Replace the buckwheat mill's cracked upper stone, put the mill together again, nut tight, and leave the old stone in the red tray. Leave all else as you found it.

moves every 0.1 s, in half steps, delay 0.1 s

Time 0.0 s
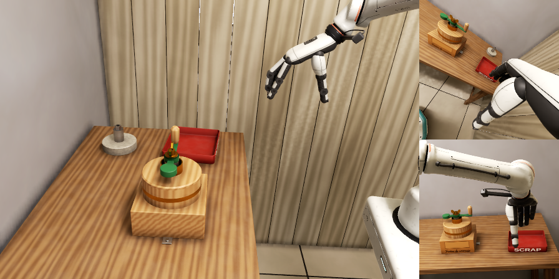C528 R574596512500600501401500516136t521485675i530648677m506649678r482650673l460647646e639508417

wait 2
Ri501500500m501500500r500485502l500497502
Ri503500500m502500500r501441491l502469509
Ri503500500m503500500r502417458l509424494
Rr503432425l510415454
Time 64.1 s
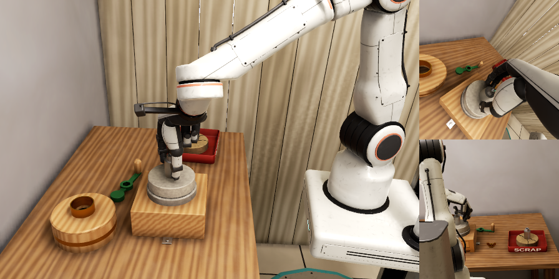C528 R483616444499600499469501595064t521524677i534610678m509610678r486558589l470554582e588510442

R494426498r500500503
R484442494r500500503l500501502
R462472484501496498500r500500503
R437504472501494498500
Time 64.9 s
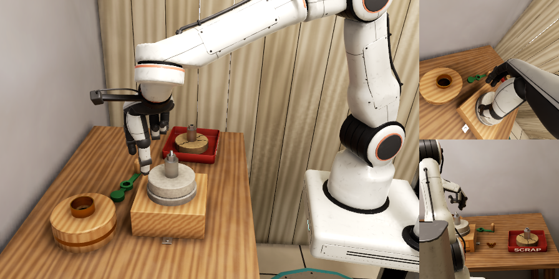C528 R460612434501600500463500593073t521519677i533613678m509613678r486558594l469555584e569516436

R415552462501492503500
R416552463501492503500
R421548466498492503500
R427542468498494503500
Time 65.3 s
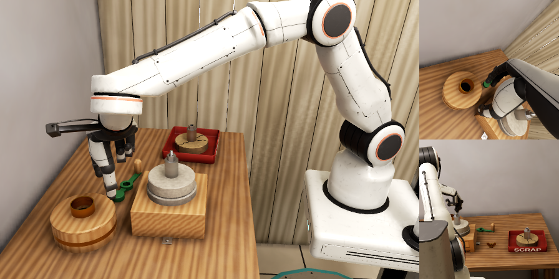C528 R441623426502600500458500591073t521519677i533613678m509613678r486558594l469555584e552528429

R443530477499496504500
R462520484
R481508492498498503500
R495502497499498502500
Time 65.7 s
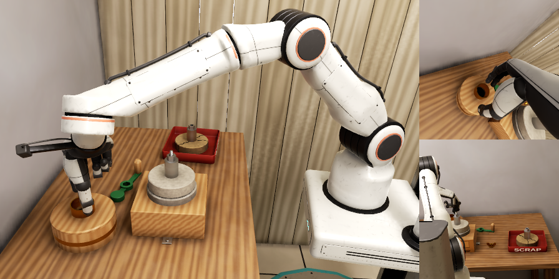C528 R432628421501600500456500590073t521519677i533613678m509613678r486558594l469555584e544536426

hold
R502498501
hold
hold
R496504514t500504500i500496500m500496500
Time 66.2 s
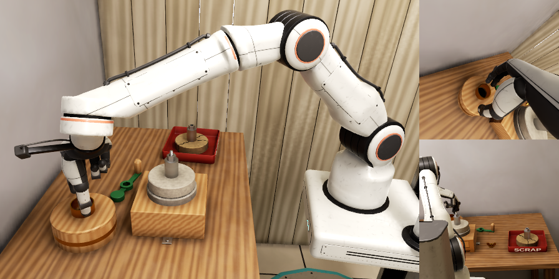C528 R432628421500600500456500590073t521519677i533613678m509613678r486558594l469555584e544536426

R490512522t500505500i500495500m500494500
R490528522t500505500i500495500
R494538516t500504500i500495500m500494500
R499534509t500504500i500495500m500494500
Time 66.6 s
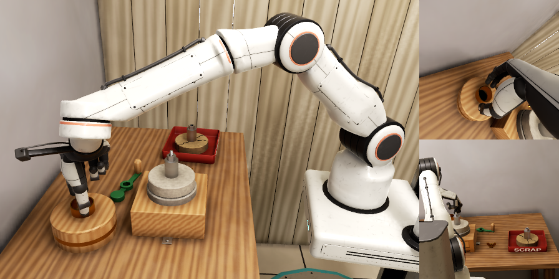C528 R429634425501600500456500590061t522525677i533607678m509607678r486558594l469555584e542538427

R502520504t500504500i500495500m500494500
R503508502t500504500i500495500m500494500
Rt500504500i500495500m500494500
Rt499500500i500495500m500499500
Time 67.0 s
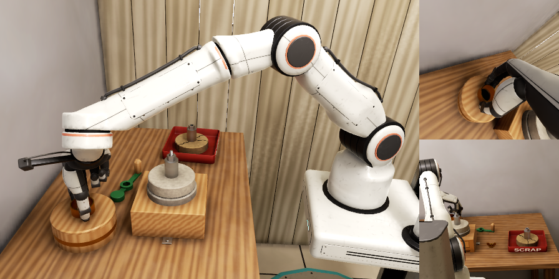C528 R429637426500600500456500590051t522528677i534600678m509600679r486558594l469555584e541539427

Rt500502499i500499500m500498499
Rt500513498i500495499m500493498r500500498l501500498
Rt502525495i499490498m500488496r500500496l501501496
Rt502533492i498486496m500484494r500500496
R502492501r500500496l501501496
R502482501i498484496m499483494r500500496l501501497
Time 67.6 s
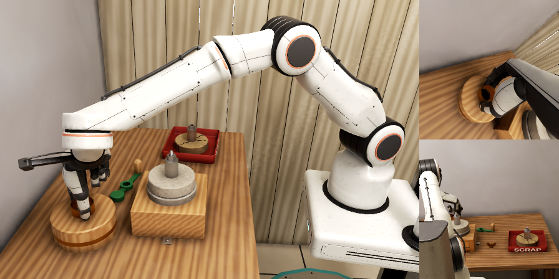C528 R430637426500600500456500590047t522531676i534599678m509599678r486558590l470556581e541539427

R502466501t502532492r500500496l501501497
R505452503i498485497r500501496l500501497
R516432506
R525414510m500484495r499501496l500501497
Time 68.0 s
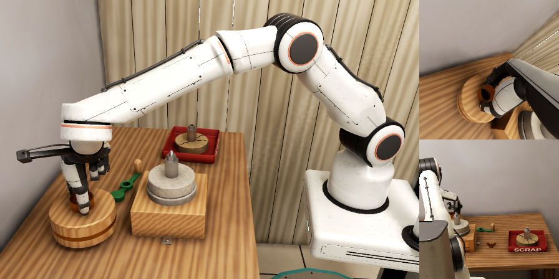C528 R430630426500600500456500590047t522531677i534599678m508598678r486558585l470558576e544535428

R537402513
R545402516r499501497l500501497
R550402519
R556404521r500502498
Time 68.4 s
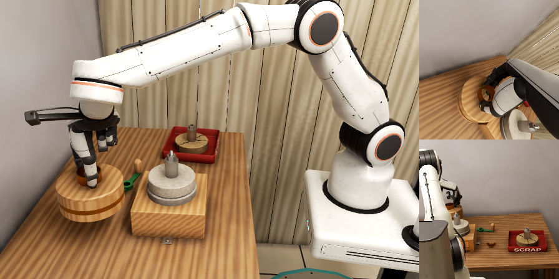C528 R438610428500600500456500590047t522531677i534599678m509599678r486559581l469559573e556525432

R562408522
R565412525
R571420526
R579428529501502498500
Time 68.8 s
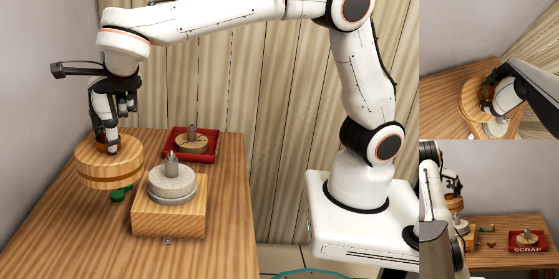C528 R451591433499600500456500590047t522531677i534599678m509599678r486560580l469559572e571516437

R590446531
R598464534
R593488534
R584504530
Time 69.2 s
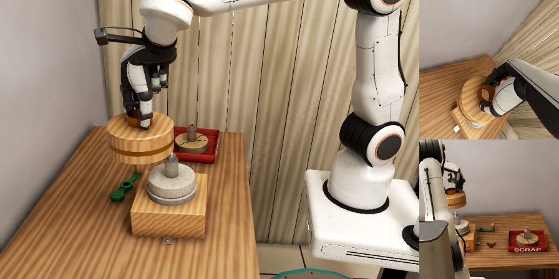C528 R471582440499600500456500590047t522531677i534599678m509599678r486560580l469559572e590509443

R560512521
R539510514
R519506508
hold
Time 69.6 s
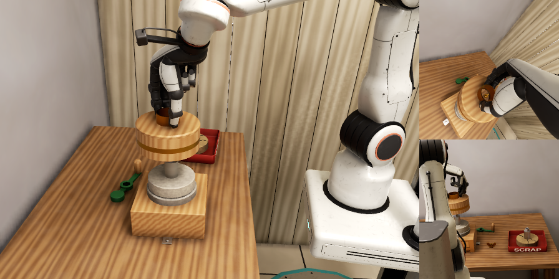C528 R482584444499600500457500590047t522531677i534599678m509599678r486560580l469559572e599508446

hold
hold
R503496502
R503502502
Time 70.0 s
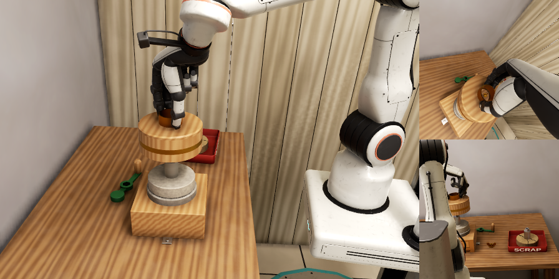C528 R482585444500600500457500590047t522531677i534599678m509599678r486560580l469559572e599508446

R502514501498500499500
R501528503
R501540503
R502552501
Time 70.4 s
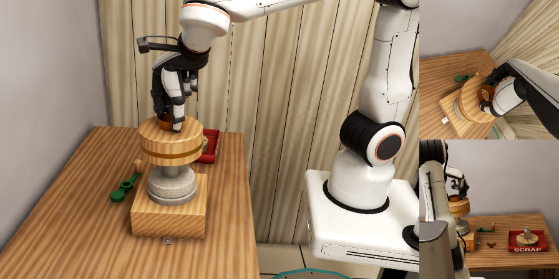C528 R482589444501600500457501590047t522531677i534599678m509599678r486560580l469559572e597508446

R502566501
R502574501
R503574502
R503566502
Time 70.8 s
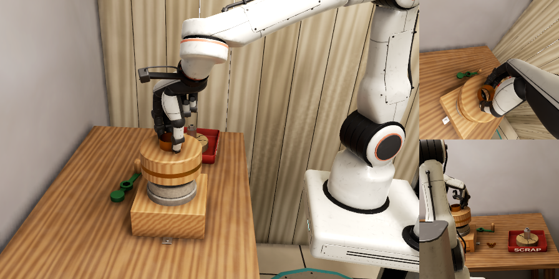C528 R482605444501600500457501590047t522531677i534599678m509599678r486560580l469559572e593509444

R502556501
R502540501
R502524501
R503514502t501516497i499492498m500492497
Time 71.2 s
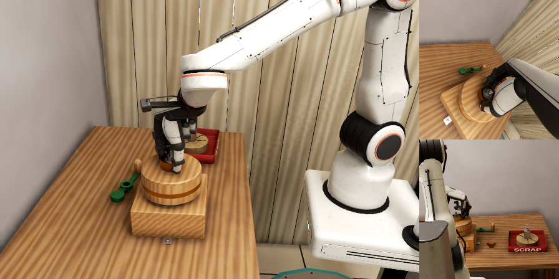C528 R482617444501600500457501590047t522531677i534599678m509599678r486560580l469559572e590510443

R502506501t501500500i500499500m500499500
R502504501t500499500i500501500m500501500
Rt500499500i500502500m500502500
Rt500499500i500503500m500503500
R503504502t500498500i500503500m500503500
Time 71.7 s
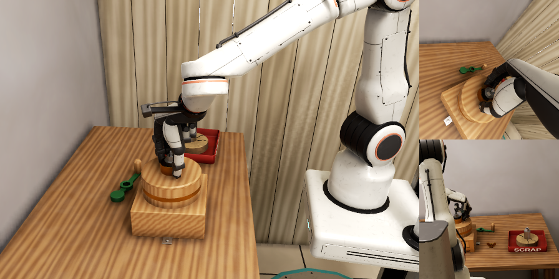C528 R482618444500600500457500590051t522528677i534601678m509600678r486560580l469559572e590510443

Rt500492500i500510500m500511500r500499502l500500503
Rt500488500i500515500m500516500r500497509l500498505
Rt500488500i500516500m500516500l501496506
R502496501t500491500i500512500m500511500r500499504l501498507
